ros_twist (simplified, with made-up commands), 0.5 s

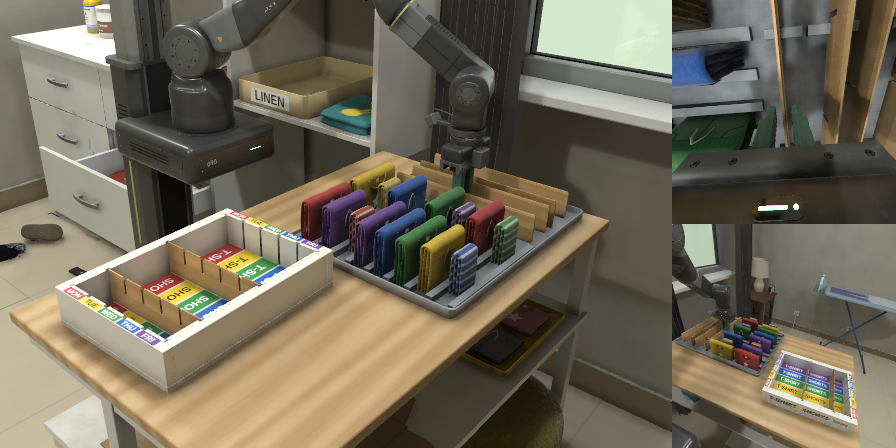R 663 176 53, 0 0 -100, -1 100 0, 18. Base. Camera 1324 -944 638, -59 66 -45, 74 67 1

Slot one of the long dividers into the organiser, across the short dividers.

twist: {linear: {x: 0.000, y: 0.000, z: 0.000}, angular: {x: 0.00, y: 0.00, z: 0.00}}
gripper: {position: 0.000}
cmd_vel: {linear: {x: 0.000, y: 0.000}, angular: {z: 0.000}}
